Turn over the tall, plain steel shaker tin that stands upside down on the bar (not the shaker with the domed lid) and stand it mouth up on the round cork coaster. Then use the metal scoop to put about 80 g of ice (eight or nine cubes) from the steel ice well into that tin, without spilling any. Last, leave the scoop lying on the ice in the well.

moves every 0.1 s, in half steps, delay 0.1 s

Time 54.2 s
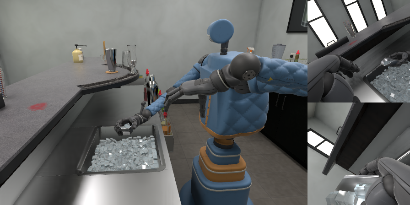C520 R461611461513495401401507487057t513512623i527586625m506584624r485575621e526601571 L523560395480594527595525482096t517513622i529394623m506393625r482393621e629536387

R507512515514496502500
R507518519521496503500
R508522525525496502500
R510528527529494503500
R510528527531494503500
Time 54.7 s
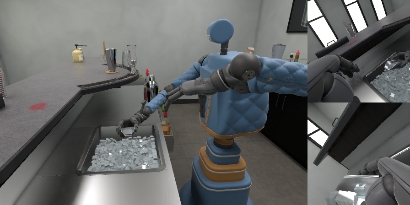C520 R463619466517517403402508484057t513512623i527586625m506584624r485575621e521596579 L523559395480594527595525482096t517513622i529394623m506393625r482393621e629536387

R510528527531494503500
R510530527531494503500
R510530527531494503500
R510528525531494503500
R510528525531492503500
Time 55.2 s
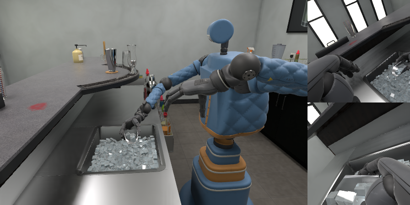C520 R466629473521545413402511482057t513512623i527586625m506584624r485575621e514584585 L523559395480594527595525482096t517513622i529394623m506393625r482393621e629536387

R510530525531494503500
R512530524531494503500
R512530524533494503500
R510528525531494503500
R512530522529494503500
